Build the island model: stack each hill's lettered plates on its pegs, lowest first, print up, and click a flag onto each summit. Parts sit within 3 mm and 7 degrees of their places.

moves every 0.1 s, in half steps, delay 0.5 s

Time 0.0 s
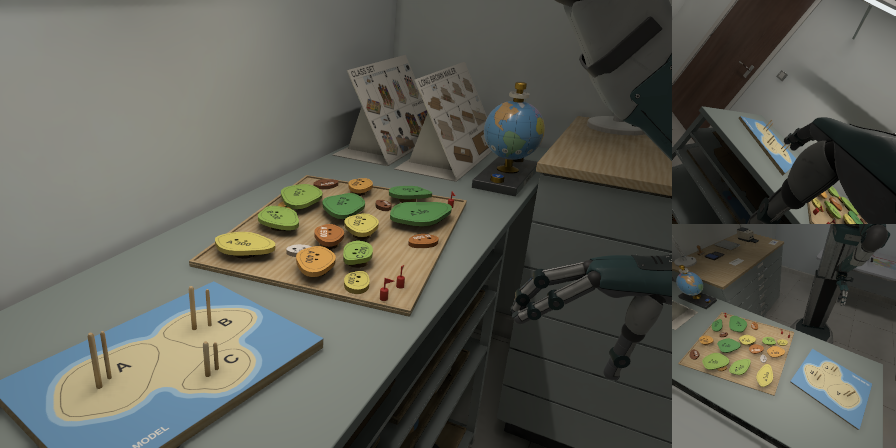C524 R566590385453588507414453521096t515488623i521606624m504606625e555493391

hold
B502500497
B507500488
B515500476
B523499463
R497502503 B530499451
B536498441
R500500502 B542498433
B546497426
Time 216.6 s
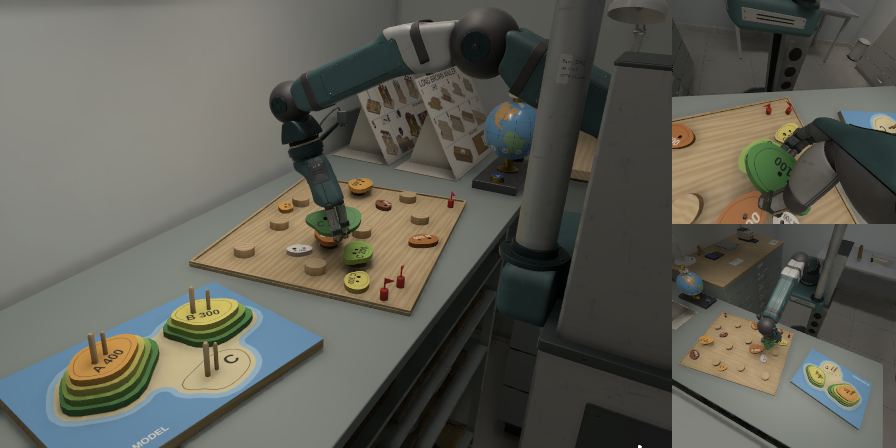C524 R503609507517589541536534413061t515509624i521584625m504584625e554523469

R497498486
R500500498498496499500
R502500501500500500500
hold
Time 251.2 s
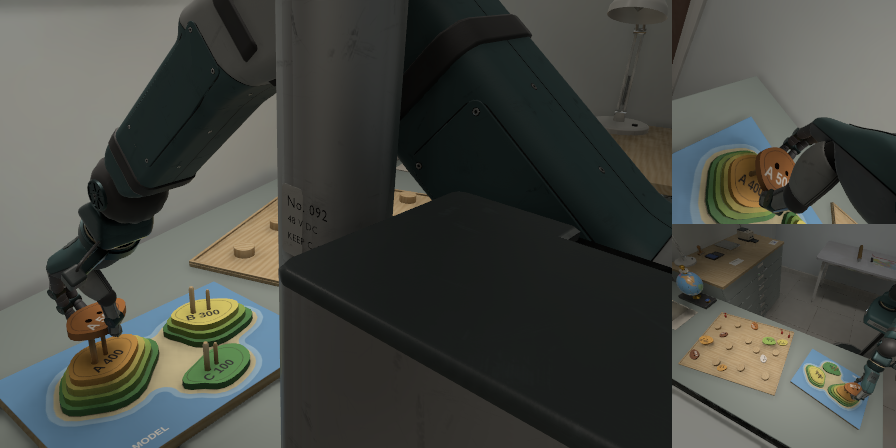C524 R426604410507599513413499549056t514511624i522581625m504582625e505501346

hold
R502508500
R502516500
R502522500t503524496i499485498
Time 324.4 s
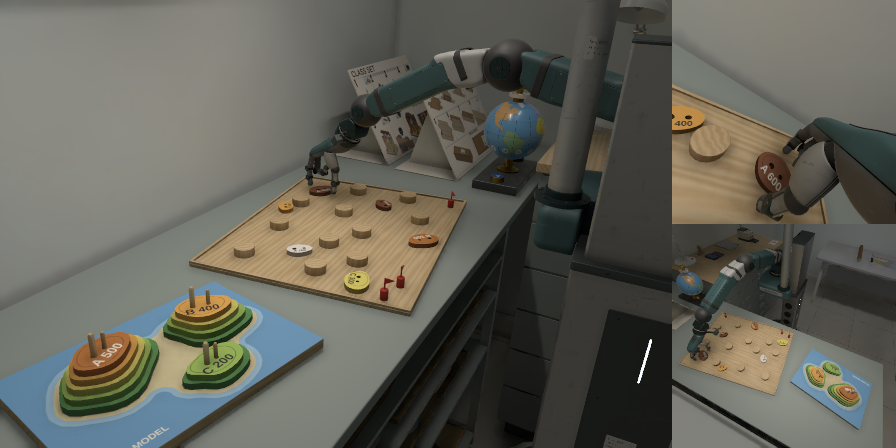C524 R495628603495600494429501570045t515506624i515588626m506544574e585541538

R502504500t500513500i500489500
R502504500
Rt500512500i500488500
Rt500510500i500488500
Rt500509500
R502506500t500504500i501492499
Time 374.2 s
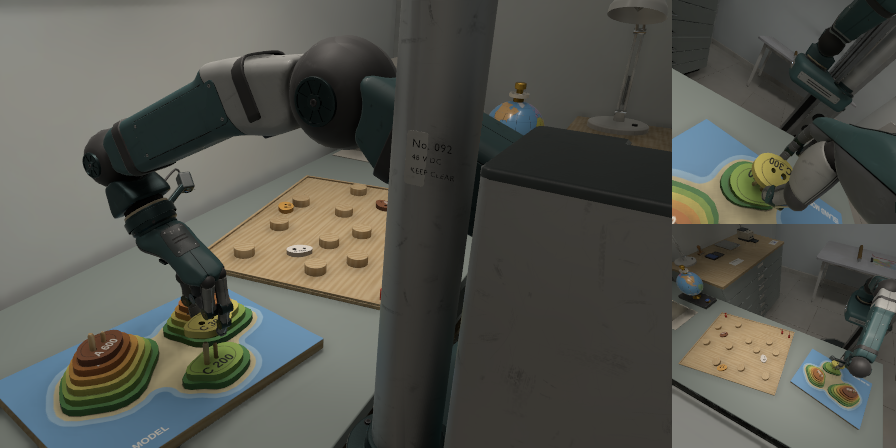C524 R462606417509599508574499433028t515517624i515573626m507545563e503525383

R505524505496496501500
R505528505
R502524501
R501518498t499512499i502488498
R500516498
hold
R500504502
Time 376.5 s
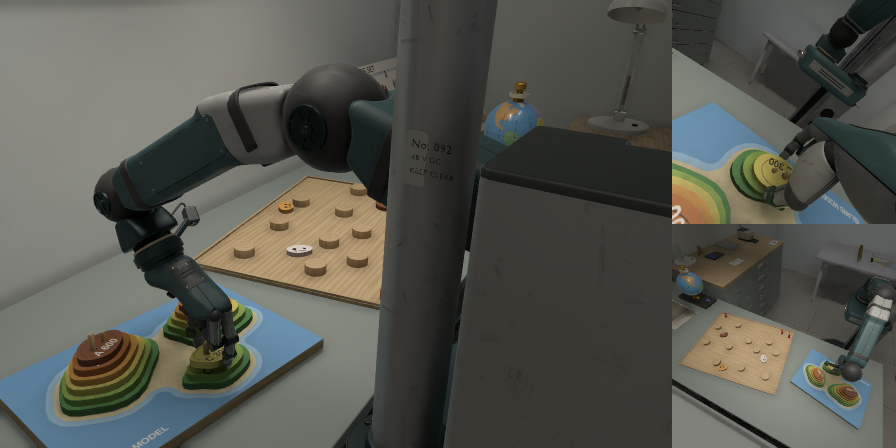C524 R462619418508599507575498434028t513517624i515573626m507545563e502531385

Rt499497500i501503500
Rt500495500i501505500
Rt501489499i501512499m500499505
Rt502494500i500509499m500498507
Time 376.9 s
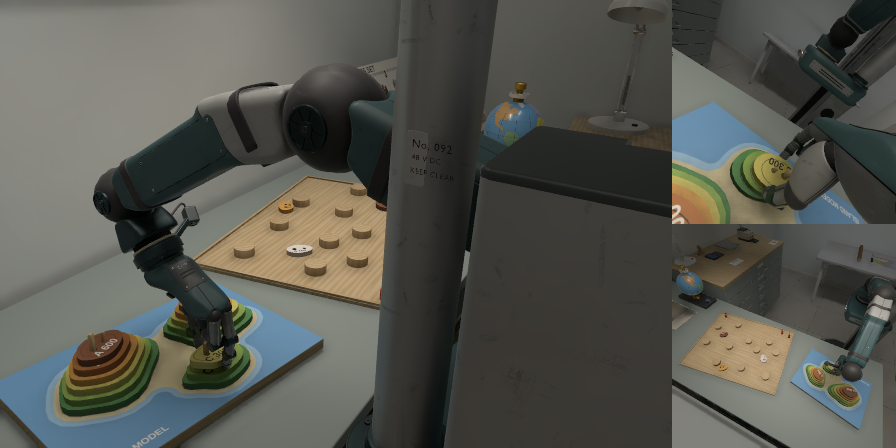C524 R462619418508599507575498434028t514517625i515573626m507545563e502531385

R500500498t501498500m500498507
R500496500i499501500m500500506
R499470504504504499500t501501500m500500505
R499444515510514500500
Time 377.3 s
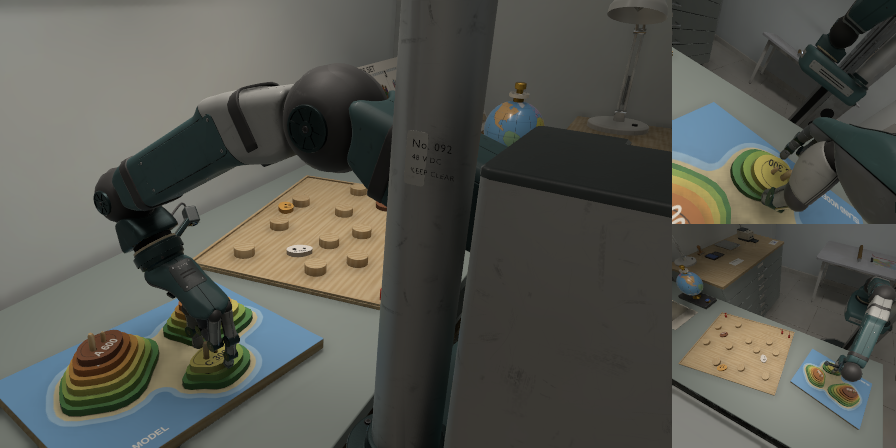C524 R462619418508599507575498434034t513513625i516577626m507545563e502531385

R500442537525534500500i500499500
R501458557539554501500
R498472572546566502500
R497474575546570504500
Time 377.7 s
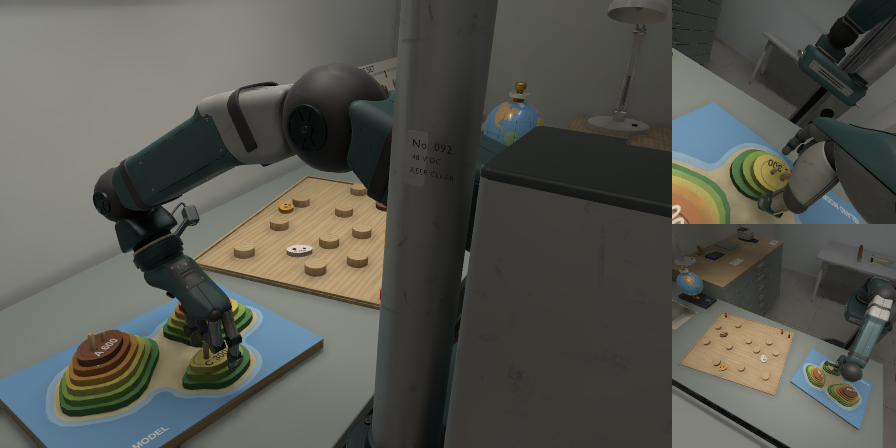C524 R462619418508599507575498434041t514509624i515585625m507543571e502531385

R497478575542572505500
R499480574541574507500
R501484576539576507500
R504486579535578508500
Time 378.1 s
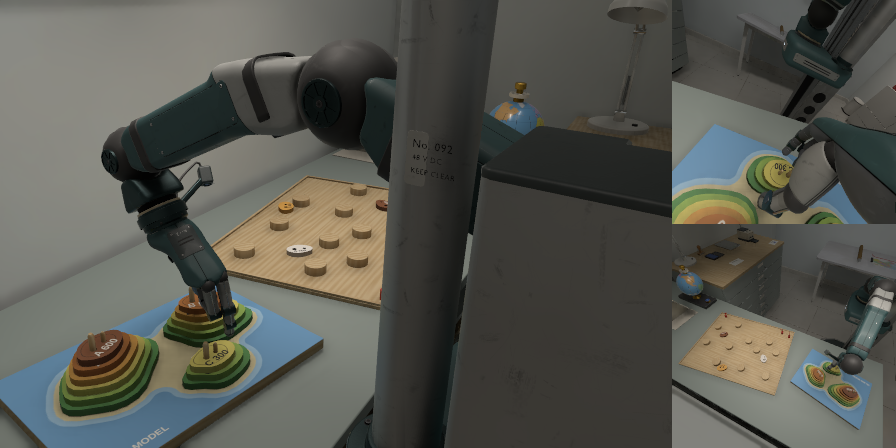C524 R462608427512596524554514417041t515509624i515585625m506543574e505526386

R508492578531578511500
R508498580530578514500
R513498581528578514500
R515500583526580516500
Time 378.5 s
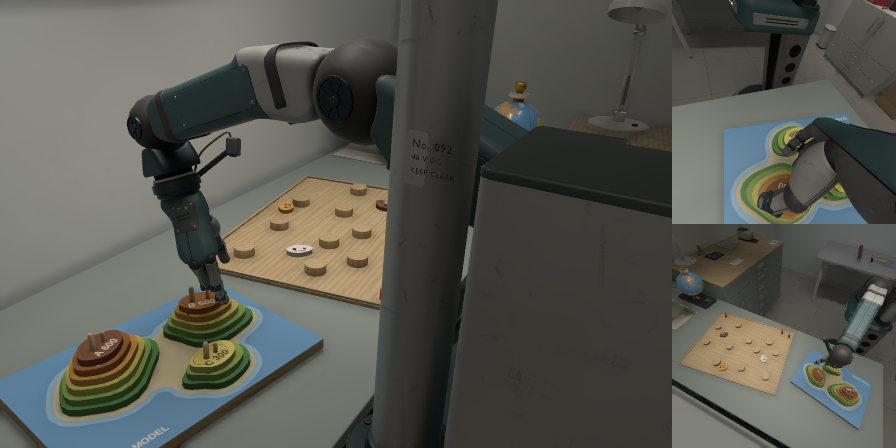C524 R462604443526587542506542409040t515509624i515584625m506543574e508526391

R519500582524580517500
R521500581521578520500
R525500582519578522500
R528500584520578524500
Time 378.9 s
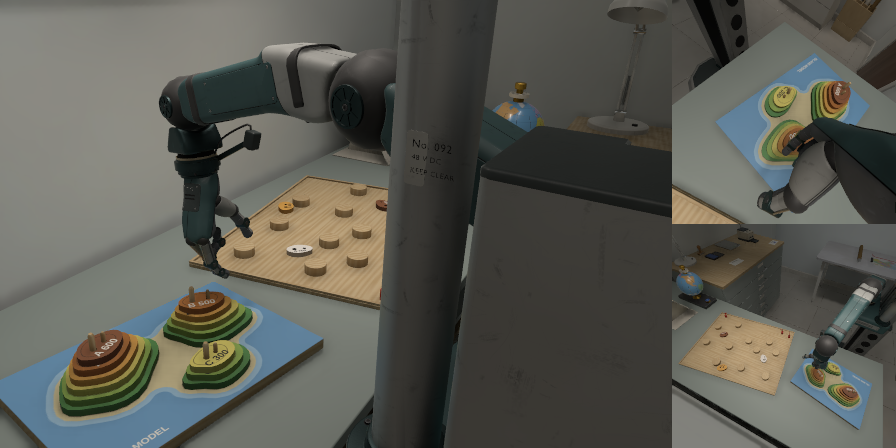C524 R464602460544580541457558431040t515509624i515584625m506543574e512529397

R532496585518578527500
R537498582517578529500
R542498583515578531500
R546498582514576534500
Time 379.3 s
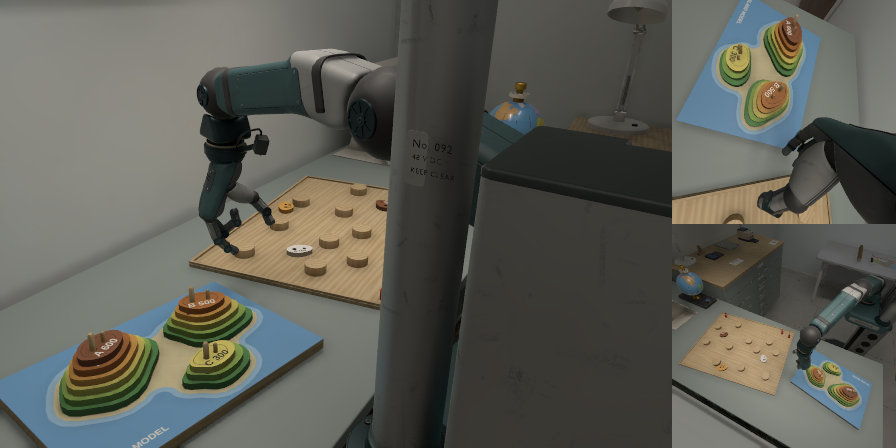C524 R468602476553581525422558476040t515509624i515584625m506543574e517533403

R548498581514576536500
R550498581513574538500
R551498577513570538500
R550500573513566538500
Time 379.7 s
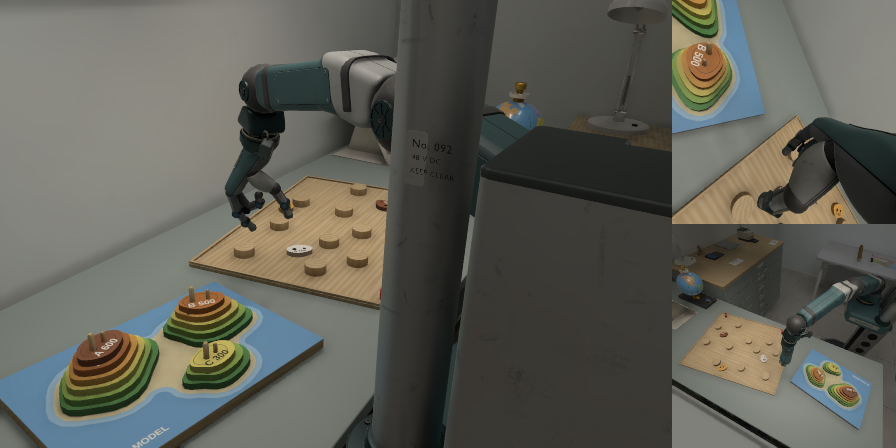C524 R475602493546589507414542530040t515509624i515584625m506543574e523535409

R540500558510552533500
R530500542508538525500
R518500525506520515500
R509500510503508505500
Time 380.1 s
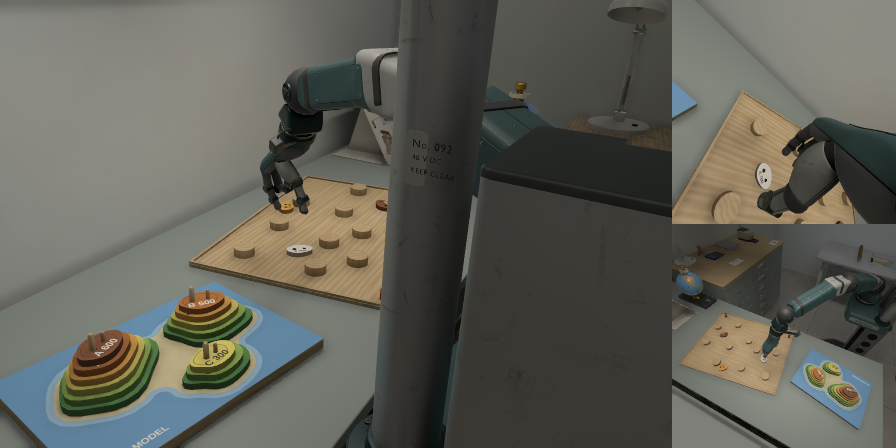C524 R483602509523597496435518574040t515509624i515584625m506543574e531533413

hold
hold
hold
R500500498
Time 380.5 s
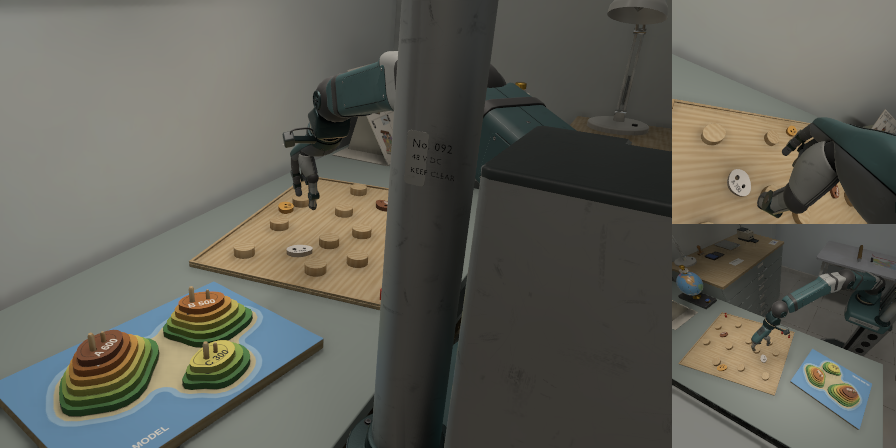C524 R489602520500600498462502592040t515509624i515584625m506543574e537533415

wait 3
R492530492500500502500t500504500i500497500
R484560485i501495500
R480578484i500497500
R483576488500498502500t500506500i501493500
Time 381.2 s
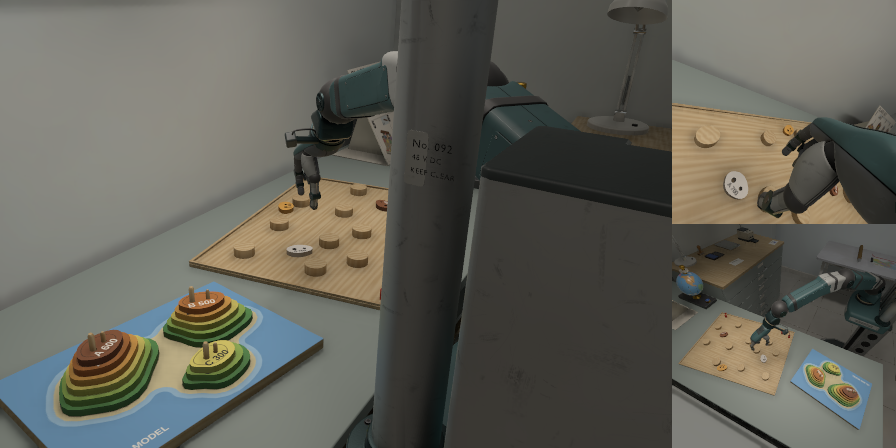C524 R490602520499600499463501593040t515509624i515584625m506543574e537532415

R490570490t499500500i500501500
R497562495t500499500
R500556500t500498500
R500550500
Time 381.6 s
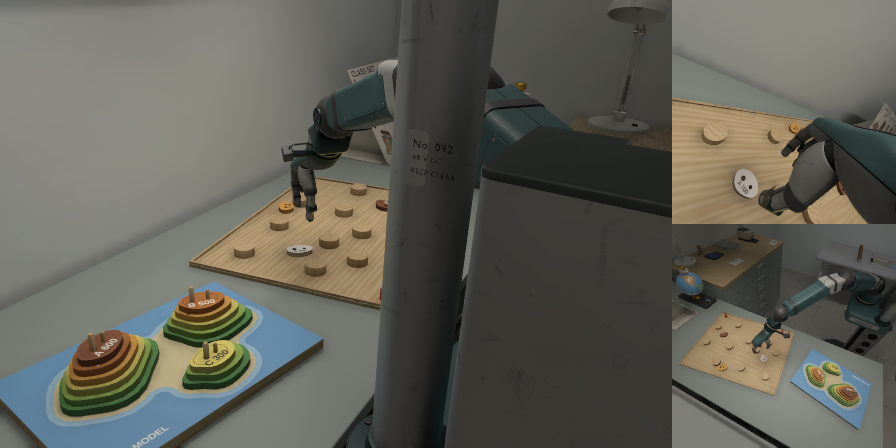C524 R487610519498600499463501593036t516512624i515581625m506543574e537533415

R500532500
hold
hold
hold
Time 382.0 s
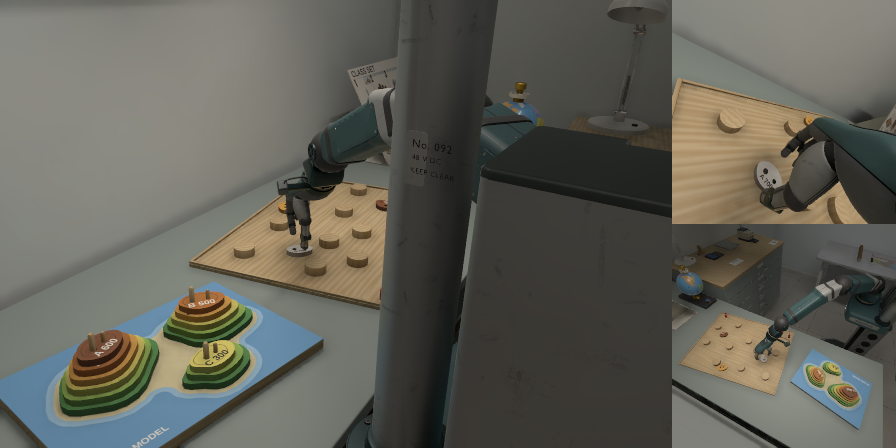C524 R486624517498600499462500593034t515513624i515581625m506543574e535539416

Rt500513500i500488500
R500506498
Ri500488500
Rt500512500i500488500
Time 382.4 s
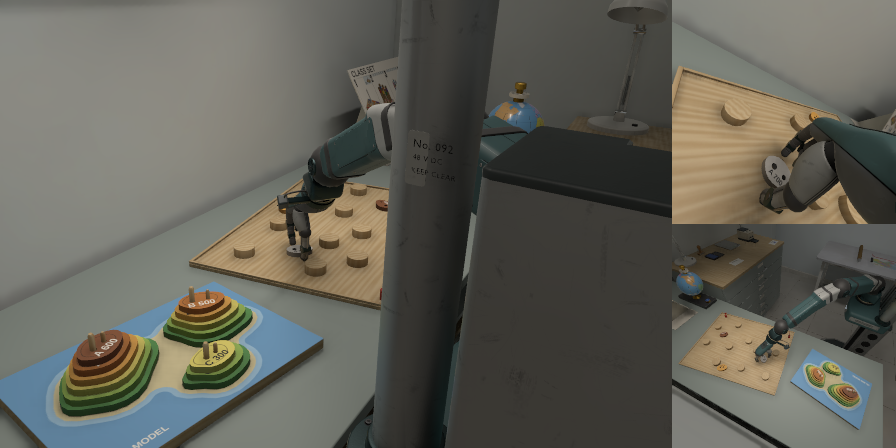C524 R485629517498600499462500593035t515513624i515581625m506543574e534543417

R502506501t501512500i500494500
Rt500502499i500497499
Rt501509497i501490497m500500499
Rt501516495i502482495m500500497
Rt502523494i504477493
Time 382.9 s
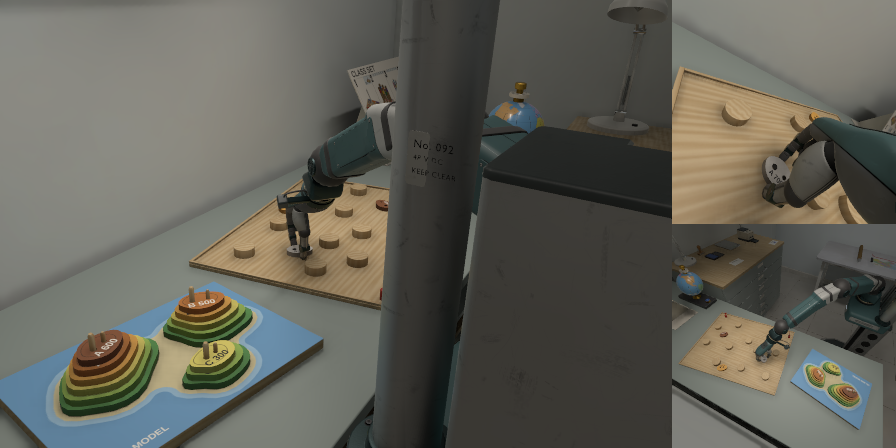C524 R485628517498600499462500593023t515520625i515571626m507543574e534543417

Rm500500497
Rm500500497
Rt501520495i502477493m500500497
R499506496m500500497
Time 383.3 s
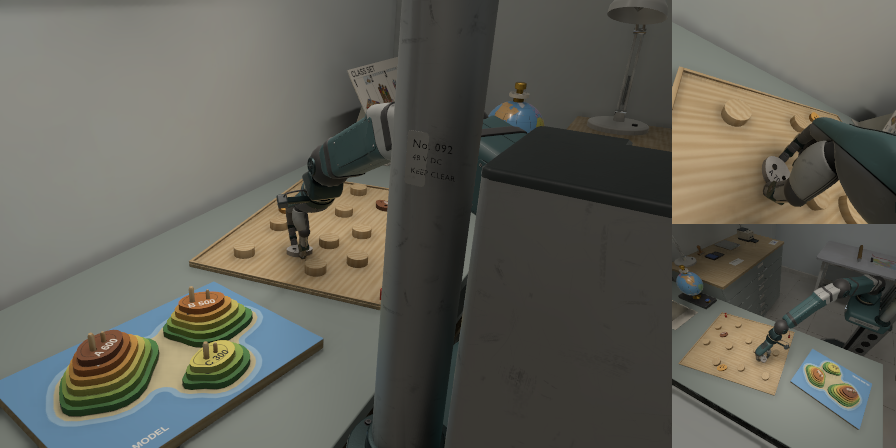C524 R485628517498600499462500593020t515522625i515570626m507543573e534543417

hold
Rm500500497
R501492498
R503468497m500500497
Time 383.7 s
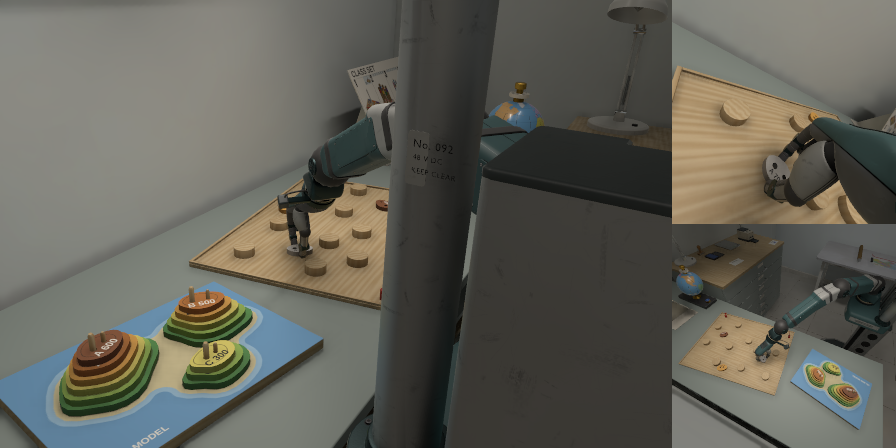C524 R486628517497600500462499593018t515524624i516569626m507544569e535543417

R493448489
R478442474500496500500
R454456453500490500500t502521494m500501499
R430468430500486500500
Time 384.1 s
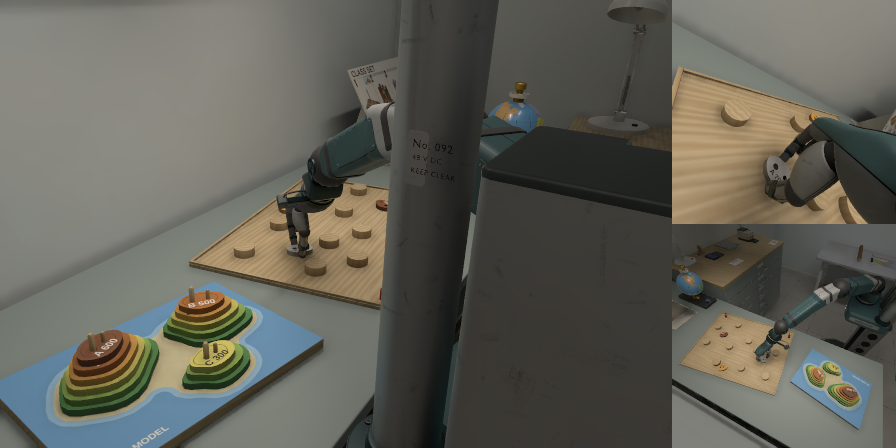C524 R485628517498600499462500593018t514524624i514569625m507544566e534543417

R414478411500482500500
R406480403500480500500
R403480401500480498500
R401480400498478499500
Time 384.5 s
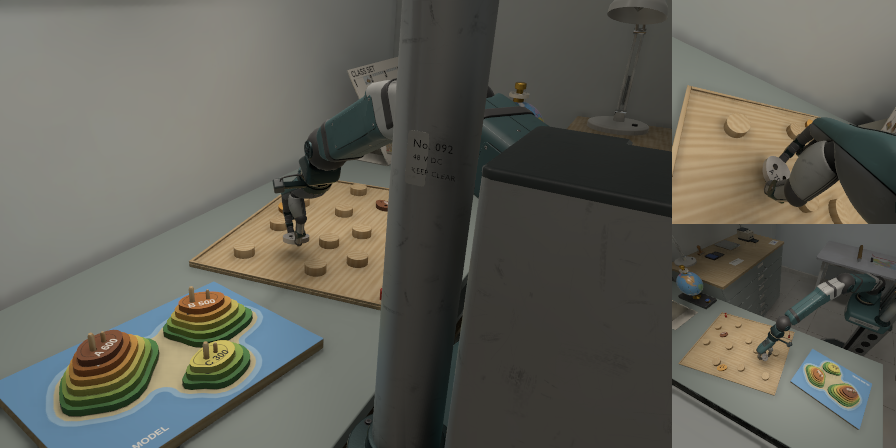C524 R482619514497600499461500592018t515523624i514569625m507544564e534536415

R400480398498478500500
R400480398500478500500
R406480395500478500500
R411480391500478500500
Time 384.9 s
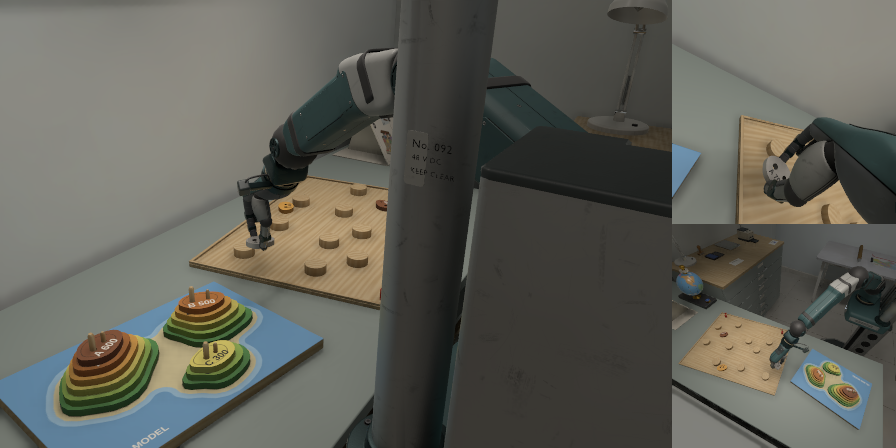C524 R466615496498600499449499586018t515523624i514569625m507544563e528524407

R420478383500480500500t500521494
R430478377500480500500
R437478371500478500500
R443480369500478500500
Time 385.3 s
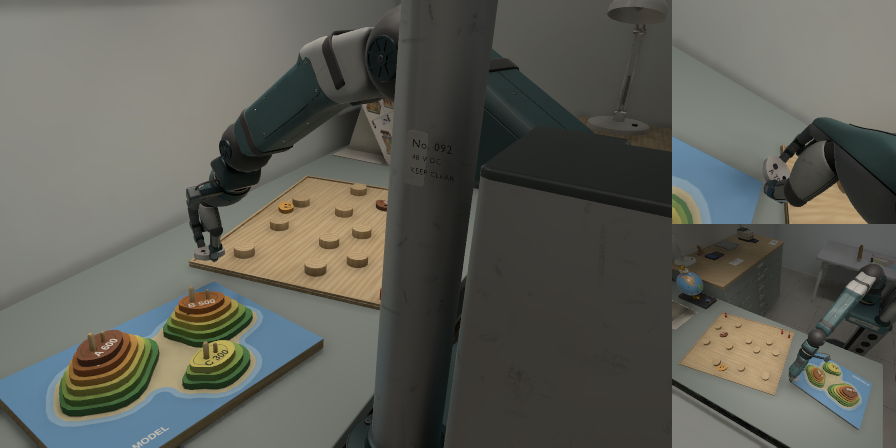C524 R446611475498600499436500577018t515523624i514569625m507544563e521518398

R445480369500478500500
R445480369498478500500
R446478371500478500500
R448480374500478500500
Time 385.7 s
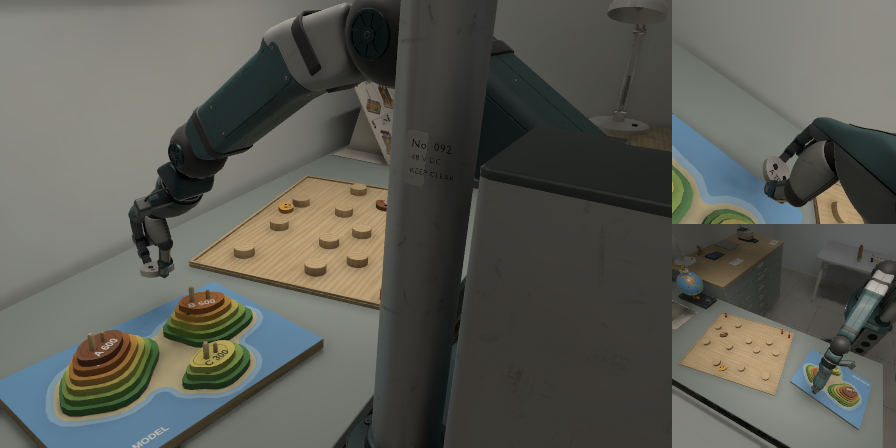C524 R431606452498600499425500567018t515523624i514569625m507544563e515512388

R456482389500480500500
R465486412498484499500
R476490442498490500500
R487496472
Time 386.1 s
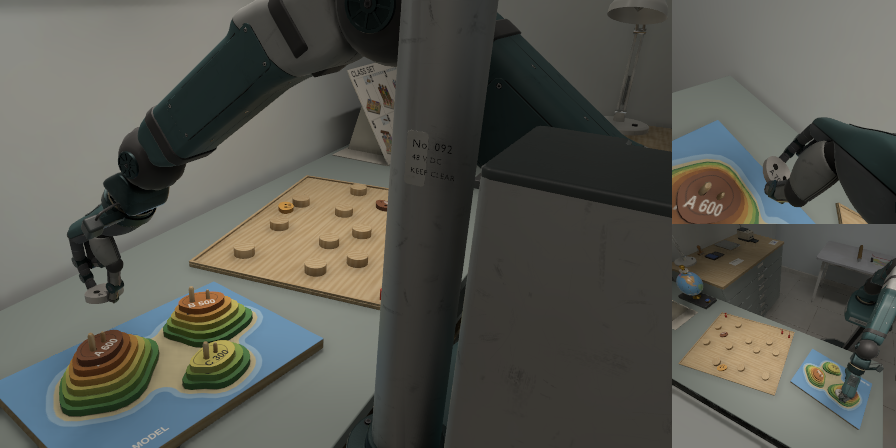C524 R421602426498600499416499554018t514523624i514569625m507544563e513505376

hold
hold
R500498498
B503500494
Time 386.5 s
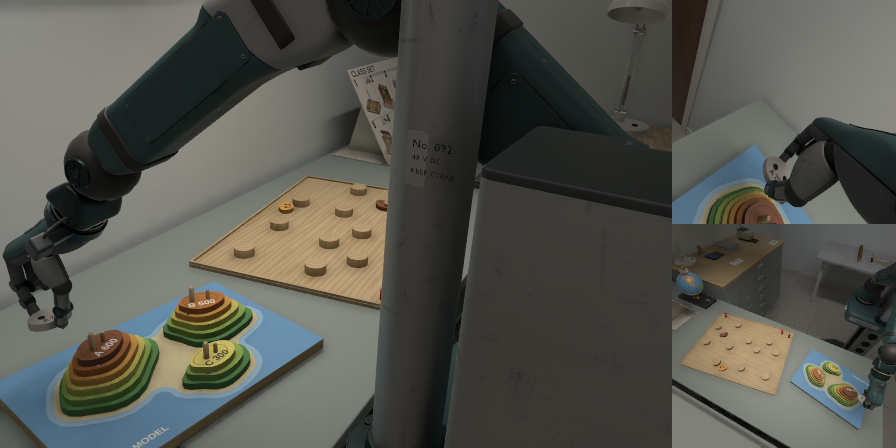C524 R413599406499600499410500543018t514523624i514569625m507544563e511502367

B510500480
B520499462
R503500505 B527499449
B528499448
B523499457
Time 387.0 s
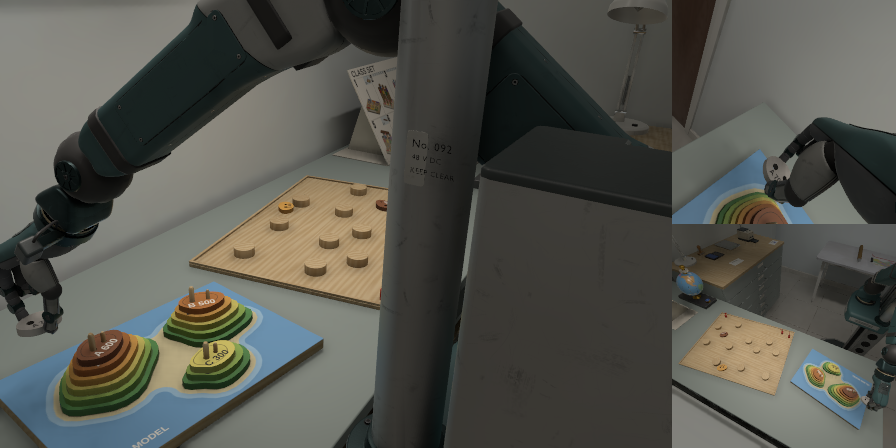C524 R412599403499600498409499542018t514523624i514569625m507544563e511502365

B514500474
B508500496
R497500497 B511500516
B522501533
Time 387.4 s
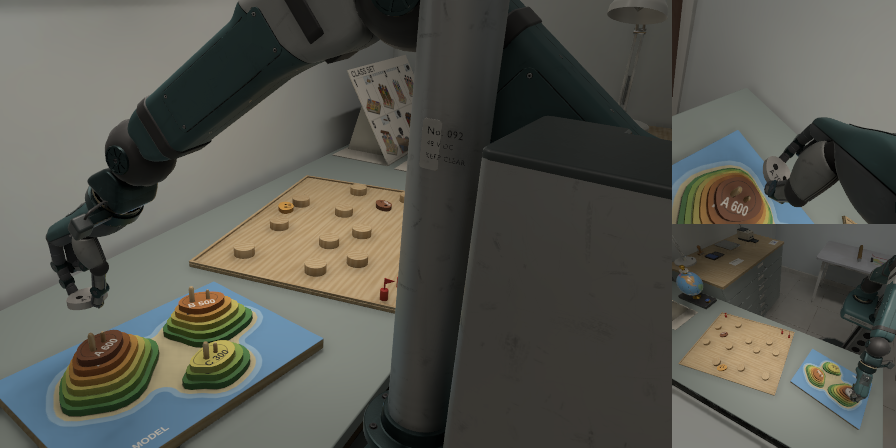C524 R424599423498600499414499550018t514523624i514569625m507544563e518501376

R502500501 B535501548
B545502559
R500500498 B552503569
B556504576
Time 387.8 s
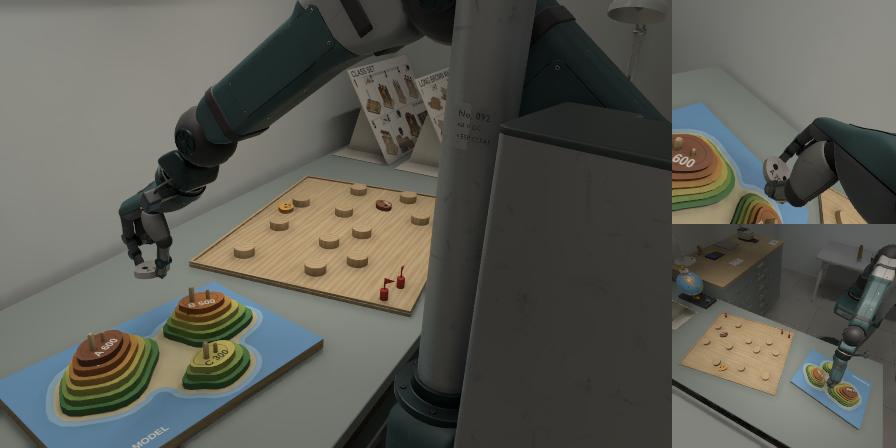C524 R436599439498600499418499557018t514523624i514569625m507544563e526502384

B558504577
B556504574
B552504569
B545503560
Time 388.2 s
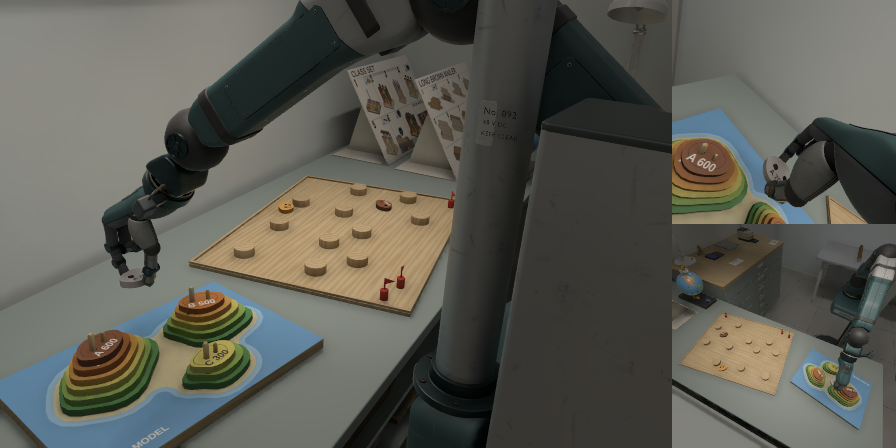C524 R433599432498600498412499547018t514523624i514569625m507544563e529502389

B536502545
B525501531
R500500500 B513501516
R500500502
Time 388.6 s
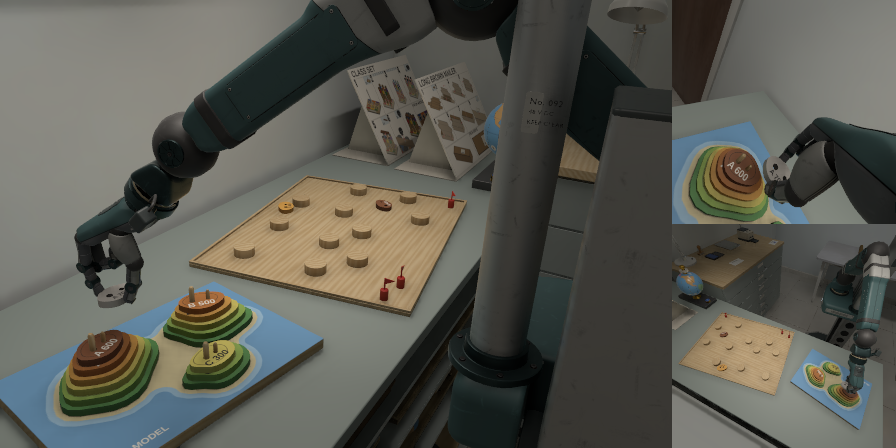C524 R430599419499600498404499527018t514523624i514569625m507544563e533502397

hold
hold
hold
B500500500
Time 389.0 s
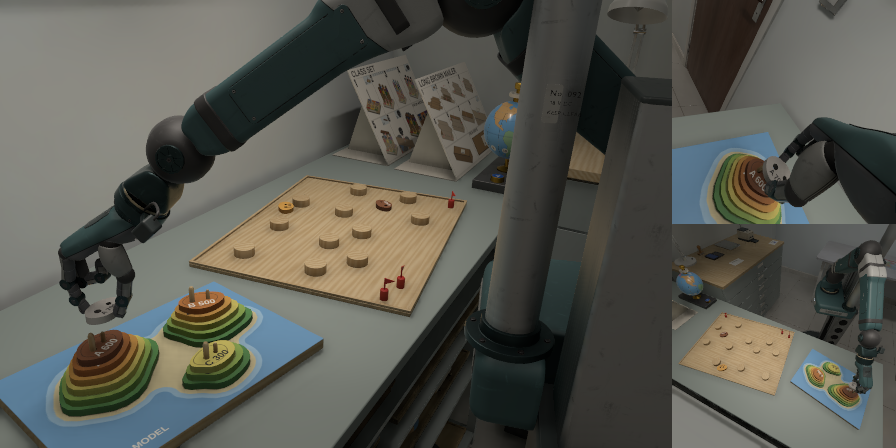C524 R429599411499600498401499513018t514523624i514569625m507544563e535502404

R500500500500500500500
hold
hold
hold
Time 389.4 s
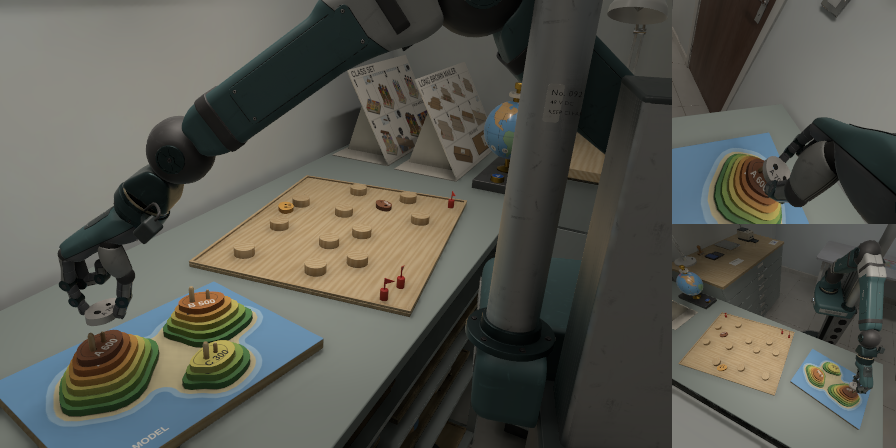C524 R429599410499600498401499512018t514523624i514569625m507544563e535502404

R500500500
R489510498502498500500
R479520499502496500500
R483526498
R492522500
R500518500
R500516500
R500512500
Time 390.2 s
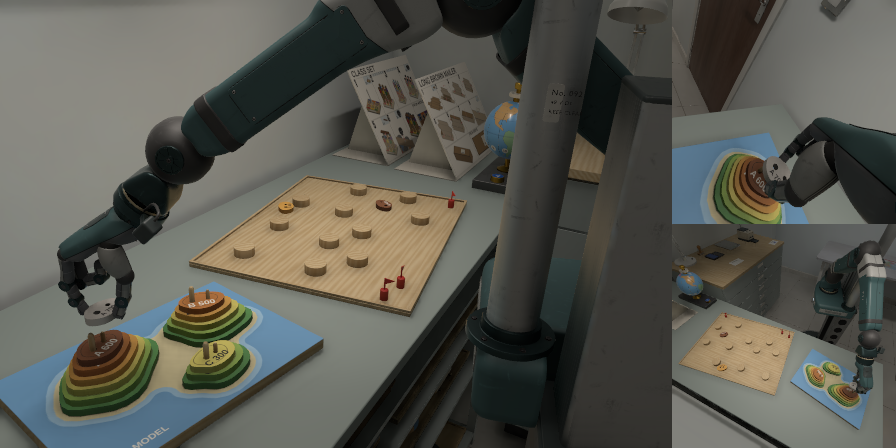C524 R429599410499600498401499512018t514523624i514569625m507544563e534502405

hold
hold
hold
R502508500
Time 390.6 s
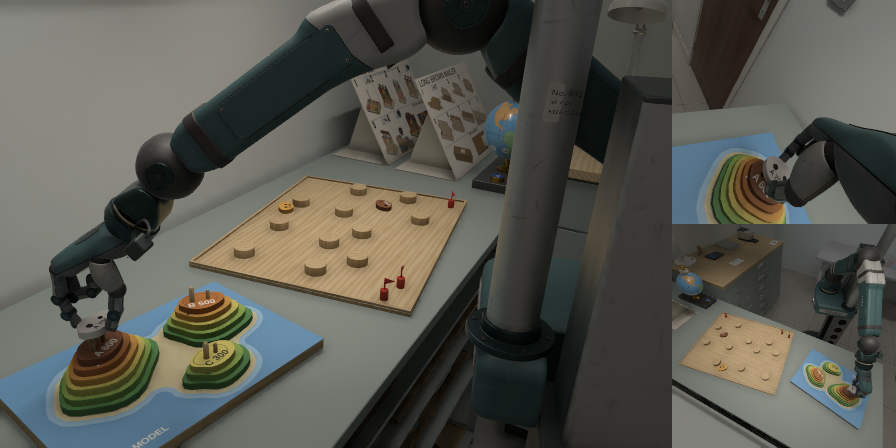C524 R426604410499600499401500510018t514523624i514569625m507544563e531506405

R502516500
R500522500
R500520502
R502514501
